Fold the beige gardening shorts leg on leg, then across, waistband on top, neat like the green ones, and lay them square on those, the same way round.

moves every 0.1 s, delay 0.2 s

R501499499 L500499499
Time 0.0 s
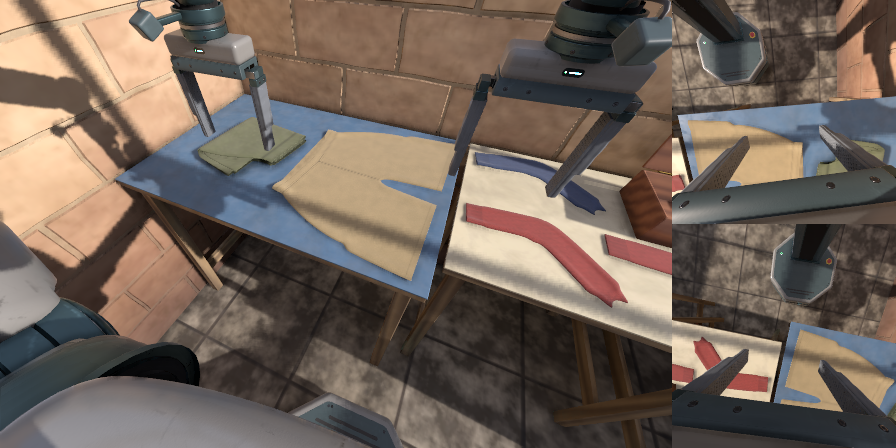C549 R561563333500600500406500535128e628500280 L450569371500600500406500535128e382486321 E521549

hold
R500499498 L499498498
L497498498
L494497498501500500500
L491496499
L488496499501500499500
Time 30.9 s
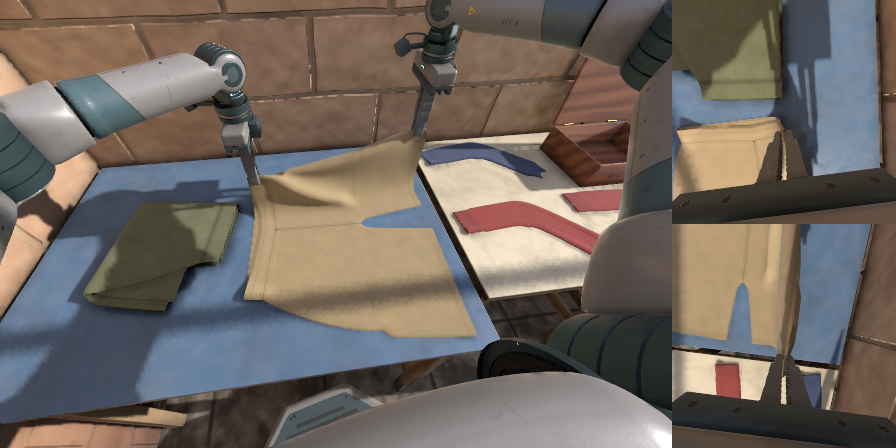C550 R551593410500600500488500599007e608522346 L446611383500600500488500599007e394542315 E481550

R503476468502500500500 L500486481503500500500
R503477467503500500500 L501486481504500500500
R502477467504500500500e520494482 L501487480505500501500
R502478466505501501500e519494482 L501487480505500501500
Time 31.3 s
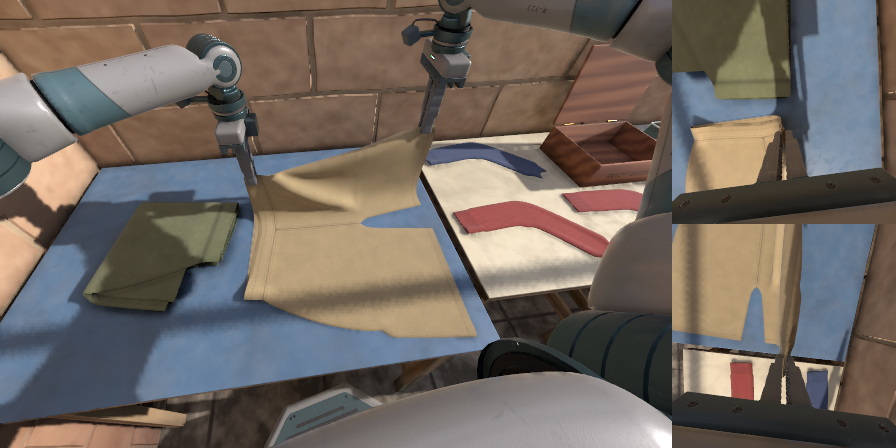C550 R552585400500600502489498599007e615520341 L446607378500600501489499599007e390539312 E481550

R503479464505501501500e520496481 L501488479505501501500
R503480463505501501500e519496481 L502488478505501500500
R503482461505500500500 L502489477506501500500
R503484461505500500500 L501490476506500500500
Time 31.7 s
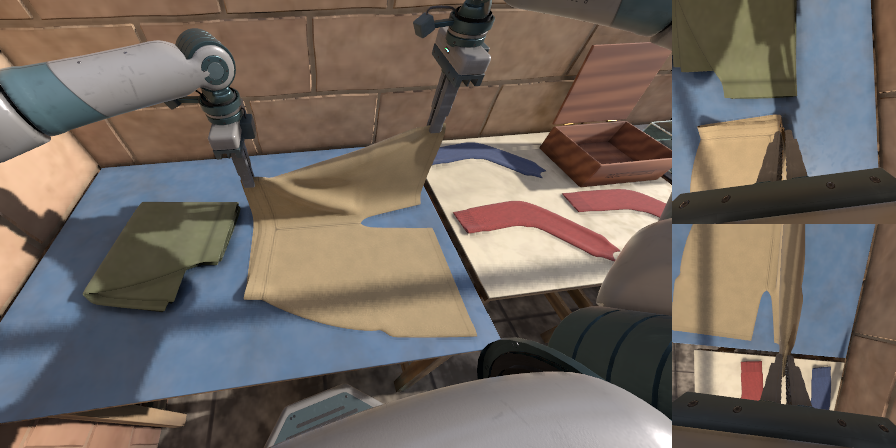C550 R553577389500600508490492599007e623518334 L447602371499600508489492599007e384536309 E481550

R503487461505500500500 L501492476505500500500
R503491463504500501500 L501494478504500501500
R503496466503500501500 L501498480504500501500
R503500470503500500500 L501500482503500500500
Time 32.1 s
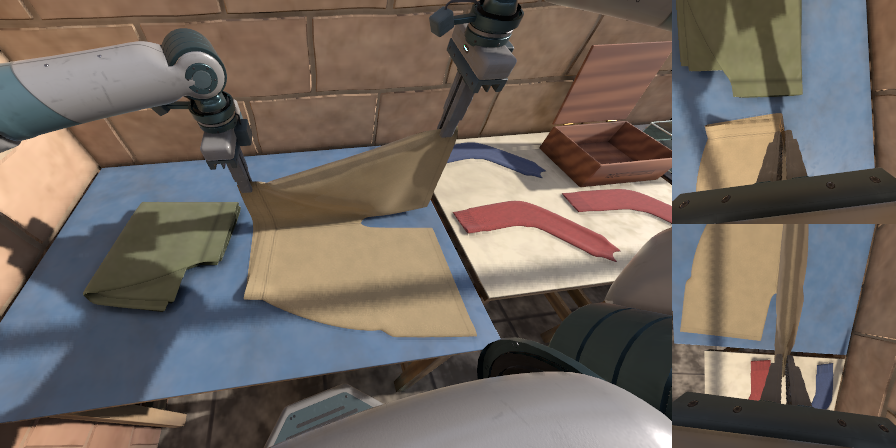C550 R554572376499599515490485598007e629518327 L448599364499599515490485598007e379534305 E481550

R502502474503500500500 L501502484503500500500
R501503478 L500502487502500500500
R501503482502500500500 L500502489502500500500
R501502486 L500501492
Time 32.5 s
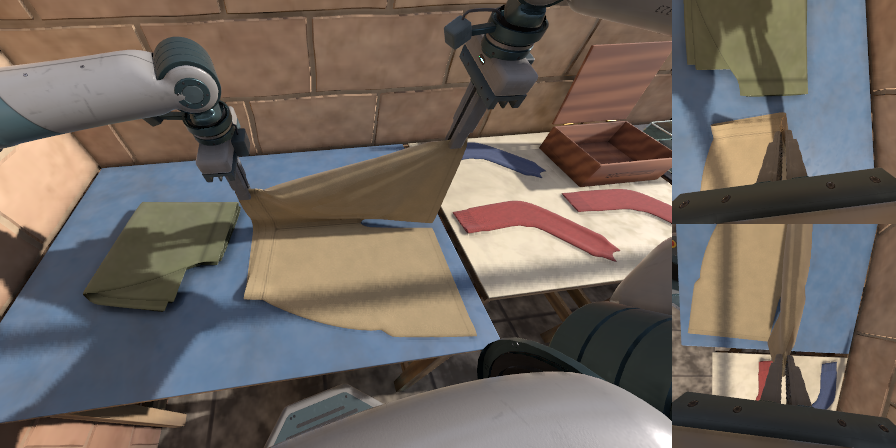C550 R556572366499598520490480597007e634520322 L448599358498598519490481598007e376534303 E481550

L500500494501500500500
hold
hold
R499499498
